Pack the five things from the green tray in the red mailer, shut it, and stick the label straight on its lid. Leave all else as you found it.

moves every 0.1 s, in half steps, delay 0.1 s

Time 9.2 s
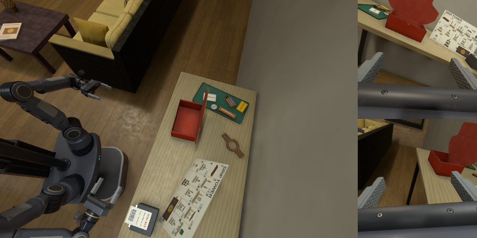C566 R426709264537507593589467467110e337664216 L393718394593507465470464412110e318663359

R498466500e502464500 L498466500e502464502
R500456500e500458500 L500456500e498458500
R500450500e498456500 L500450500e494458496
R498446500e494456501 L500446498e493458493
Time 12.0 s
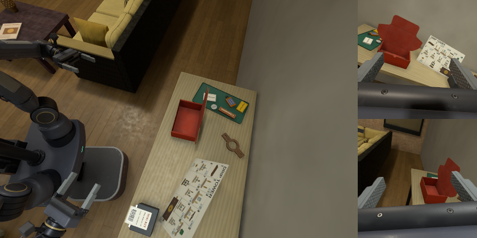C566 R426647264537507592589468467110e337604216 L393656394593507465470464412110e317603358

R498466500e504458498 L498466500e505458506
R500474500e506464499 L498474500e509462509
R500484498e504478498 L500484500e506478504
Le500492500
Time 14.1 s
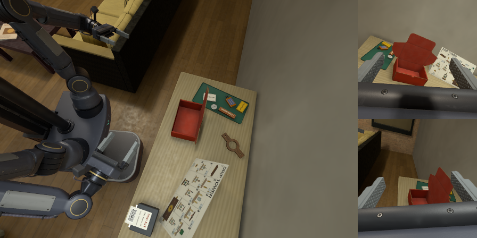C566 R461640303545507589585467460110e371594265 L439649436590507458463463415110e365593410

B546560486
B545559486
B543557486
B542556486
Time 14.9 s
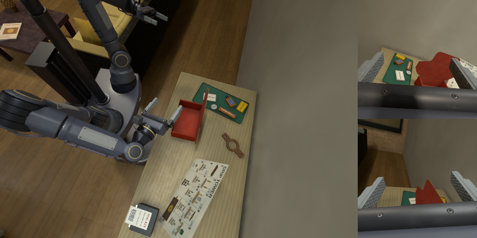C566 R497640337551507586582468453110e402594303 L485649471587507451457463418110e405593447

B530540491
B526535492
B523530492
L496498498 B518524494
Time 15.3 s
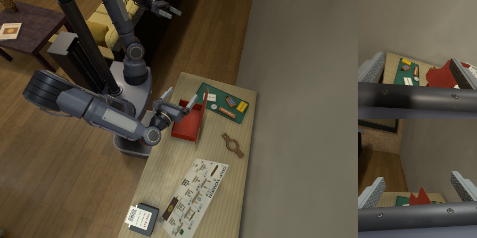C566 R511640349554507584581468451110e416594318 L504649483585507448454463419110e423593462

B514519496
B509512497
B505506498
hold
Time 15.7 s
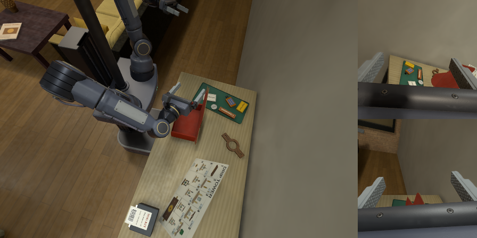C566 R519640355555507583580468450110e423594325 L513649489585507447453463420110e432593469

hold
hold
hold
hold
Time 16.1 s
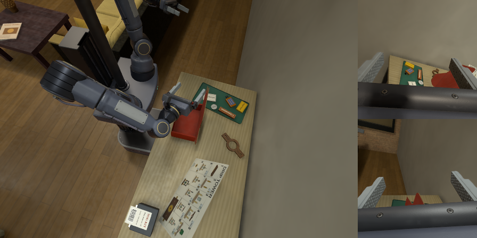C566 R518640354555507583580468450110e423594325 L513649489585507447453464420110e433593469

L500500500
L504508498500500504500
L510520495499500510500
L519532492501502516500
L525546488502502522500
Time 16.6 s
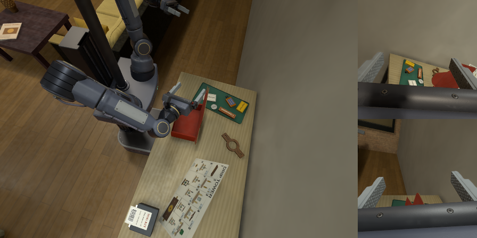C566 R519640354555507583580468450110e423594325 L514651488584510447454462420110e434593470

L529562486502502528500
L532574483503500534500
L532584479505500539500
L530596474509502541500
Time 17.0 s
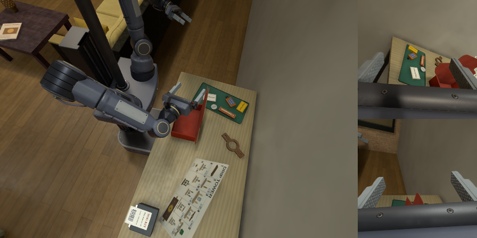C566 R519640354555507583580468450110e423594325 L520663485580527446461454420110e439593473

L528608472512502545500
L522612472516500546500
L516614471520500546500
L512614471522500544500
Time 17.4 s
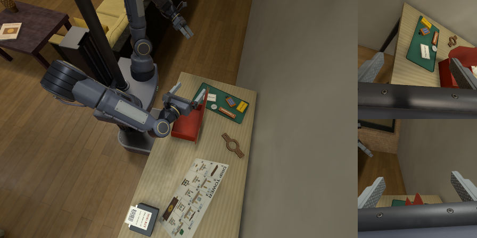C566 R519640354555507583580468450110e423594325 L527688479564558450478451416110e452594478

L508610473527502538500
L506606474531502535500
L506598476534502529500e569518518
L508588475536502521500e569522518
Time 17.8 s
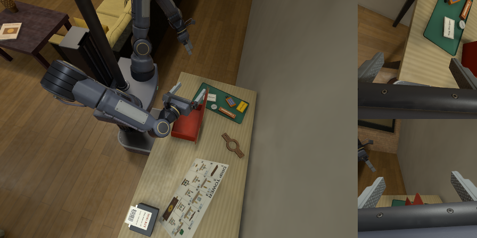C566 R519640354555507583580468450110e423594325 L529709474547579461488462408110e464596481

L512578475537504513500e569526514
L519564469534506505500e572528508
L523552466530504498500e570530506
L525538460527504492500e568532504
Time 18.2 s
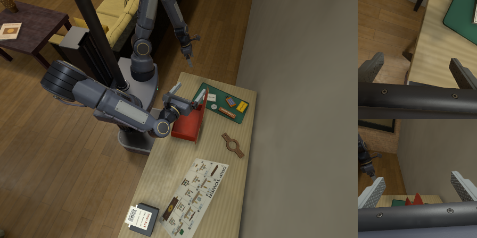C566 R519640354555507583580468450110e423594325 L532726468536591481488484402110e479601484

L530528450523504484500e566534499
L535516443518504477500e562536497
L535506439512504475500e558538497
L533496437506504474500e554536496
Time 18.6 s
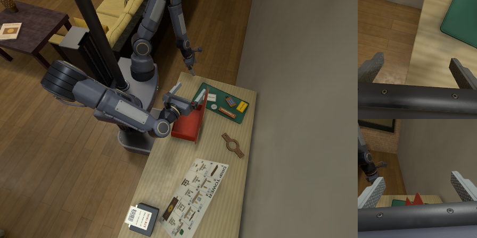C566 R519640354555507583580468450110e423594325 L539733457545589495484503401110e493608484

L530488432500504472500e552536496
L526482432496502472500e547536494
L519480435494502473500e541534493
L515476439492500475500e537532493
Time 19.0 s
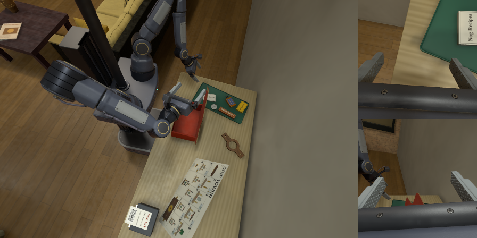C566 R519640354555507583580468450110e423594325 L545731443561579496483507402110e504616483

L512474447490500479500e531528495
L510476455490500481500e527524494
L505480462491500485500e521522494
L502484470493500487500
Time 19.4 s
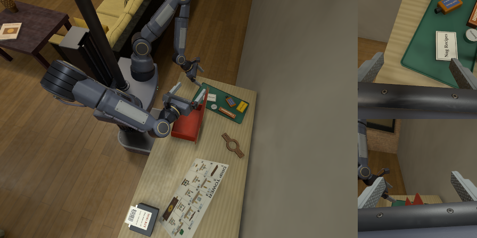C566 R519640354555507583580468450110e423594325 L549726431573567490484503401110e511623481

L502486480493500491500
L499492490
L498496498
hold
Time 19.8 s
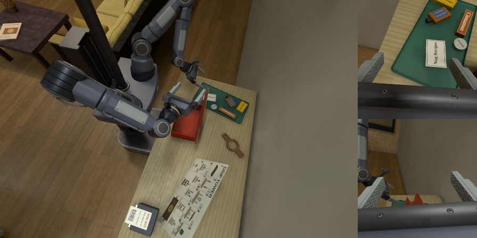C566 R519640354555507583580468450110e423594325 L549724427576563488484500401110e513624480

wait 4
L496498502
hold
hold
L500502498500500498460
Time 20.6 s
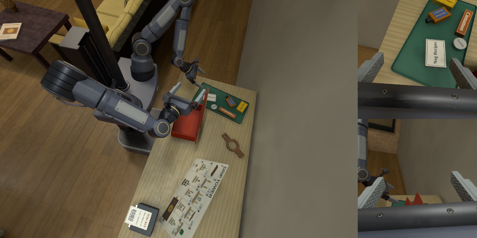C566 R519640354555507583580468450110e423594325 L549723427576563488484500401110e512624480

L511518487500500498460
L520536474500500500460
L527546466
L527548464
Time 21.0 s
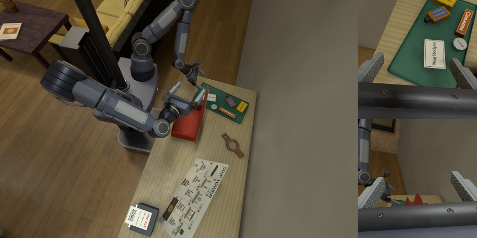C566 R519640354555507583580468450110e423594325 L551727424577563488484500401110e517629478

L525546464500500498473
L527546466
L529544468
L531544470
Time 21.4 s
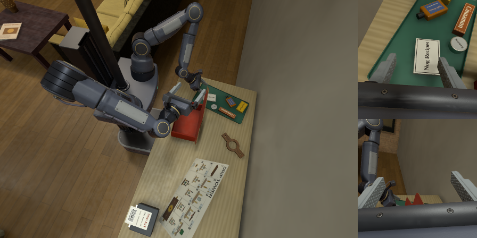C566 R519640354555507583580468450110e423594325 L557738417577563488485500401069e526641471

L534544473
L534540477
L525528484
L513512493
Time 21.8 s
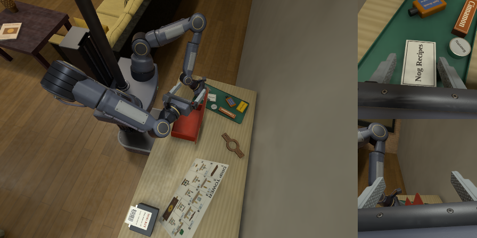C566 R519640354555507583580468450110e423594325 L566748410577563488485500401069e531652466

L502502498
hold
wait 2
L498498502500500500497
hold
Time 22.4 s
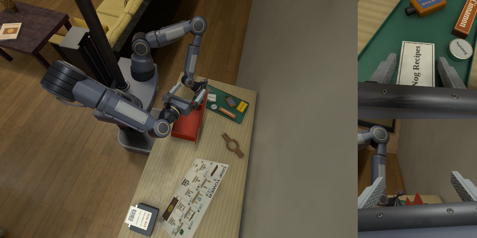C566 R519640354555507583580468450110e423594325 L567749410577563488485500401069e531652466

hold
L498498500500500500497
hold
L498498500500500500497
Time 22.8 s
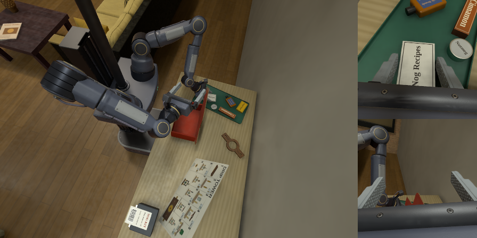C566 R519640354555507583580468450110e423594325 L567749410577563488485500401063e531652466

hold
L500500502500500500497
hold
hold
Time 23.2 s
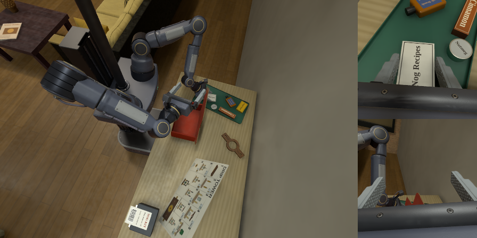C566 R519640354555507583580468450110e423594325 L567749410577563488485500401059e531652465

R497512484494498505500 L495482516
R498534456483496515500 L487452539
R497548434474496522500 L474428550
R494554425472494526500 L456420547500502504500
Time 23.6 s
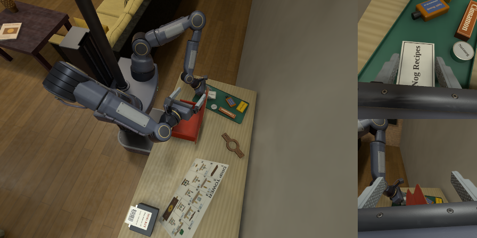C566 R519645348553517583583469454110e424594324 L565743415577563488485500401059e529647469

R494554423472494526500 L438428525501502508500
R496554423472494524500 L422442498503502510500
R496554423472494524500 L414456471503502512500
R494554425472494526500 L418464449503504514500
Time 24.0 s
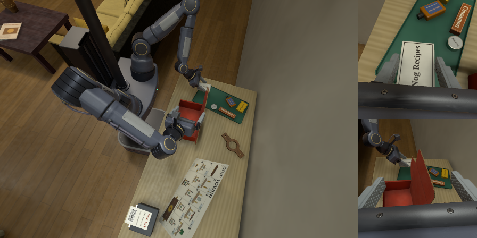C566 R518658330542545578591478464110e432596319 L549728417572568488483501401059e519628473

R494554423470494526500 L423468433503504514500
R494552423472494524500 L432474424503504514500
R494552423472496524500 L443478417503502514500
R494552423470496526500 L451482410501502514500
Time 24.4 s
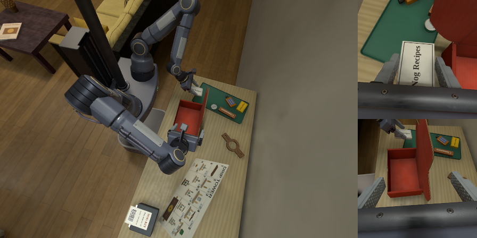C566 R517669313529567568595488472110e441599315 L535722402564576488480501402059e517622459

R494550423470494524500 L462490405501504514500
R494550423472494524500 L474496400503504514500
R495538441478496520500 L490502399503504514500
R497520470487498511500 L502508398503504514500
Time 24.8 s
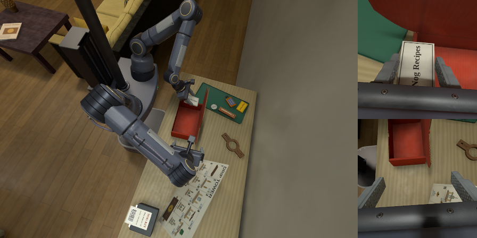C566 R517679299515582556597498476110e448602312 L530721383557581488478501402059e518622448

L506508424501502510500
L503504462500502506500
hold
hold
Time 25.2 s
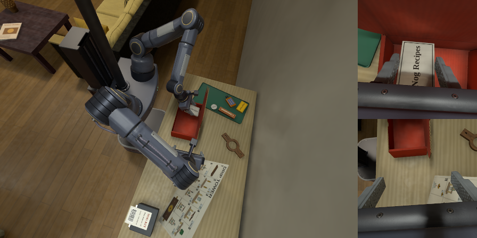C566 R516680297512584553597500477110e451603311 L531723370551585488477500403059e520627437

hold
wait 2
R498496506
hold
hold
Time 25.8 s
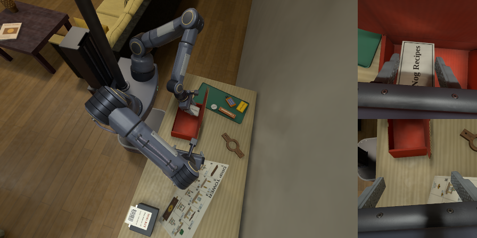C566 R516680297513584553597500477110e450603311 L531723370551585487477500403059e520627438

R498498502
hold
L498504502500500500496
L502542502500500500509
L506584500500498498500
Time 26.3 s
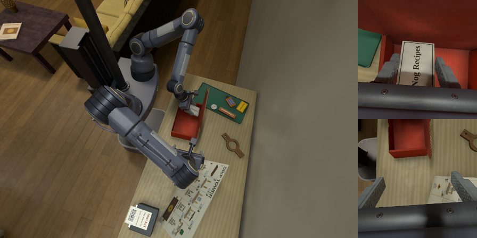C566 R516680297513584553597500477110e450603311 L531726370551585488477500403059e521629436

L506606500e534578459
L504600500
L500578504
L496544502500500500510
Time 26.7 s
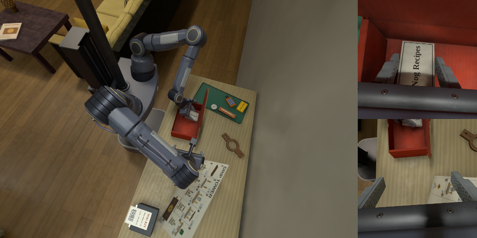C566 R516680297513584553597500477110e450603311 L532745370552585488478500403059e526641430

L496520502500500500508
L498508502
hold
hold
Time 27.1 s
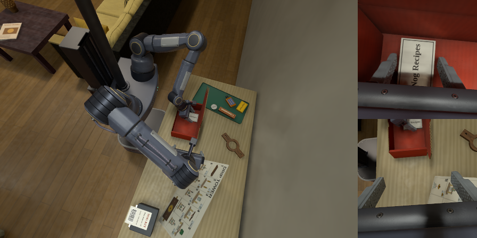C566 R516680297513584553597500477110e450603311 L532750370552585488478500403067e527646427

hold
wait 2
L494452503
L489406507
L489382513
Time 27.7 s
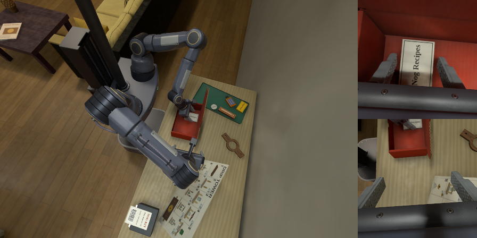C566 R516680297512584553597500477110e450603311 L532743370552585488478500403067e526643428

L492392521498502500494
L503420538496514498500
L514454553495528494500e486460595
L520484570493534491500e491478608
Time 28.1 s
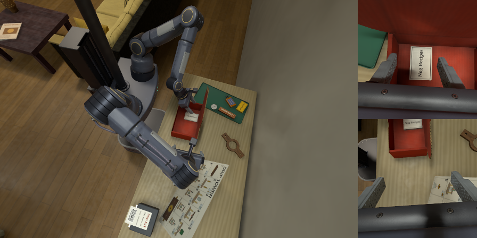C566 R516680297513584553597500477110e450603311 L532723377552583481468499405062e519624446

L524498578493536489500e488488615
L528504579493538489500e482496617
L530506573493538491500
L536510569491538491500
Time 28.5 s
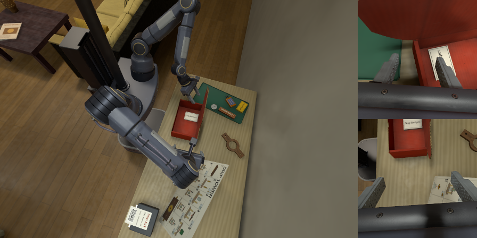C566 R516680297513584553597500477110e450603311 L538724393550578463443497418061e515623470

L543516564491538491500
L557522557493538489500
L570528548493538489500
L583530537493536491500
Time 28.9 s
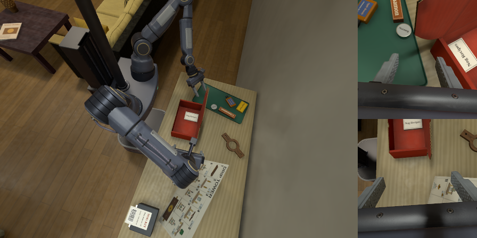C566 R516680297513584553597500477110e450603311 L549728405543572445423498437061e512630491

L594530528493536491500
L603522517493530493500
L608516509495522494500
L610508499
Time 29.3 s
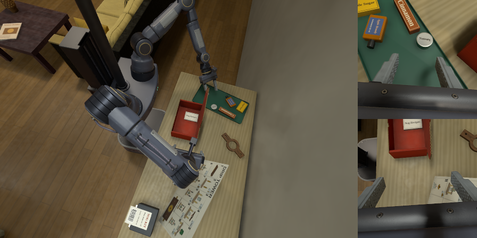C566 R516680297513584553597500477110e450603311 L571733409533567434411499455061e516642495

L613506495
L615500491500500500500
L605498493e538536449
L565496495e523526470
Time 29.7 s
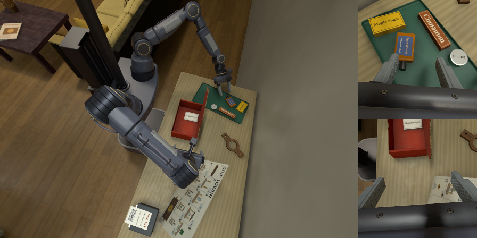C566 R516680297513584553597500477110e450603311 L592735408532567433410499457061e523646486

L522496500e509510489
Le502502498
hold
hold
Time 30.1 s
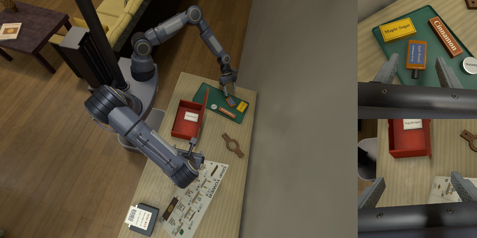C566 R516680297513584553597500477110e450603311 L598734408532567433410500456061e525649483

L507534483500500498497
L515566465
L515572461
L514552471500500500497
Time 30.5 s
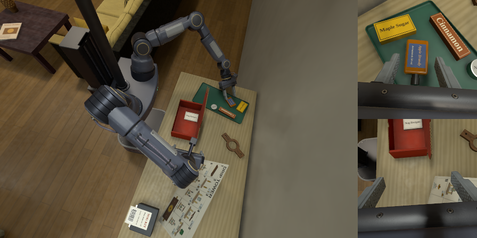C566 R516680297513584553597500477110e450603311 L600745402532567433410500457058e530659478

L507532485
L501514492500500498497
hold
L500500500500498500497
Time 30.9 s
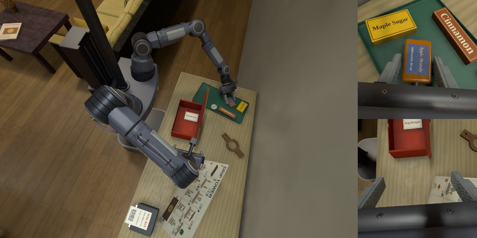C566 R516680297513584553597500477110e450603311 L601749400533567433410501457052e531663476

L500498502
L498498502500500500497
L498498502
L498498502498500500497
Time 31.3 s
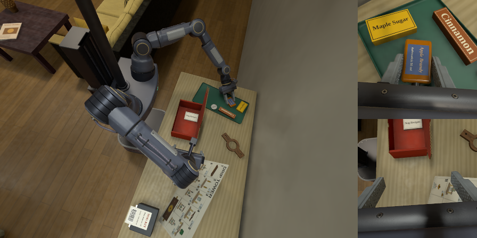C566 R516680297513584553597500477110e450603311 L602749400533567433410500456046e531663476

hold
L496482502500500500500
L486442503
L465420509500496500500
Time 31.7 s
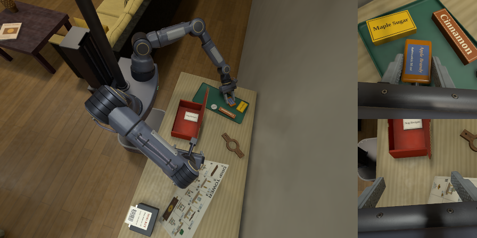C566 R516680297513584553597500477110e450603311 L601747400533567433410500456046e531662476

L432450518502488502500
L406490526503480506500
L393516527505478506500
L391520527505480506500
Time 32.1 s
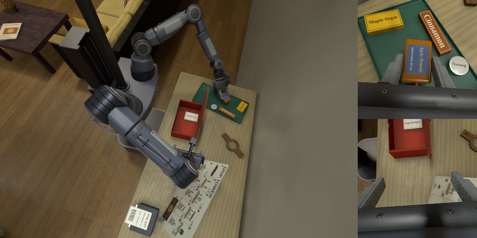C566 R516680297513584553597500477110e450603311 L586739404538569438415499447046e525647482

L390512521503482506500
L392498515503478506500
L397486511505474506500
L401474506507470509500e484446477
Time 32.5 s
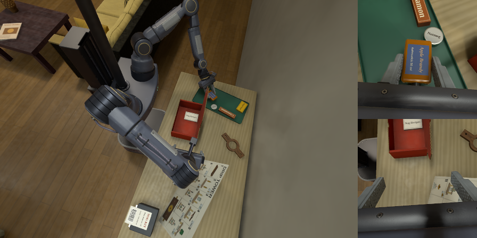C566 R516680297513584553597500477110e450603311 L561740408545573449427497432046e518640490

L410464501507466511500e486434457
L410454497507464511500
L408446494507464511500
L413442487509462511500
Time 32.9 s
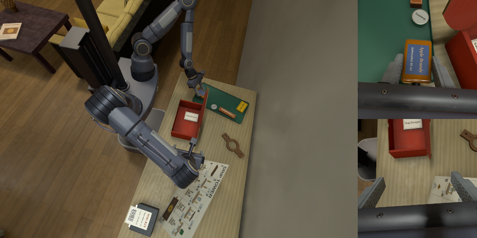C566 R516680297513584553597500477110e450603311 L542731408550579465446497416046e514626481

L422446475509462511500
L431450460507464511500
L443460443507466511500
L452470424505472508500
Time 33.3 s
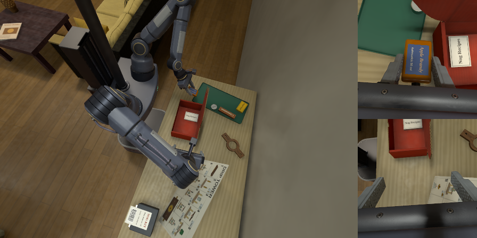C566 R516680297513584553597500477110e450603311 L529722403551584481468498405046e511617468

L464480405
L477490394
L487498387500500500500
L499506388e520540407
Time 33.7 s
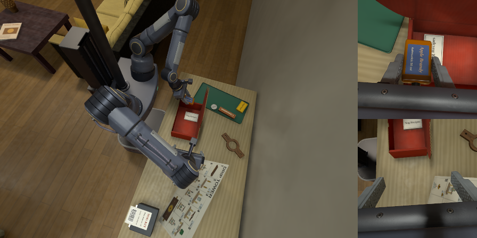C566 R516680297513584553597500477110e450603311 L522719382550586488477500403046e513617447

L505510386e517546411
L509514390
L511514391
L510512406
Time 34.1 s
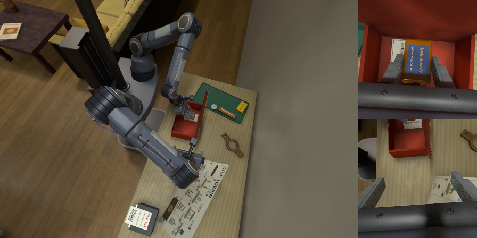C566 R516680297513584553597500477110e450603311 L524722355550586488477500403046e516628423

L506504448
hold
hold
L500498504
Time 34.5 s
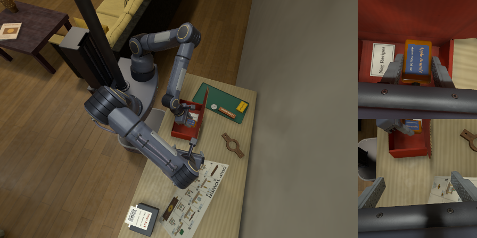C566 R516680297513584553597500477110e450603311 L525723349550586488477500403046e515630418

hold
L500502502498500500496
L502534500500500500509
L504576500500500500500
